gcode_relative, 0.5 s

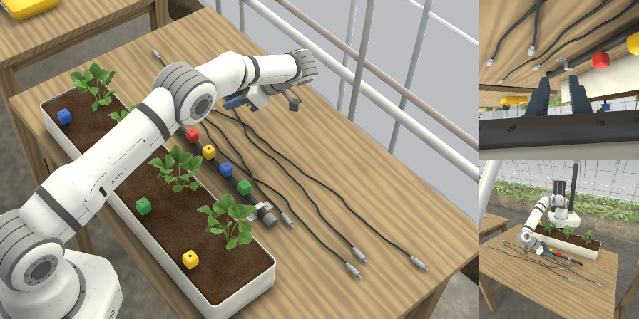R 680 -212 100, 0 74 -67, -100 -1 -1, 25. Base. Camera -438 -504 1252, 62 15 -77, 24 -97 1

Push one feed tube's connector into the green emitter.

G91 G1 X17.5 Y3.1 Z-32.8 A6.0 B0.1 C-19.3 S24.6
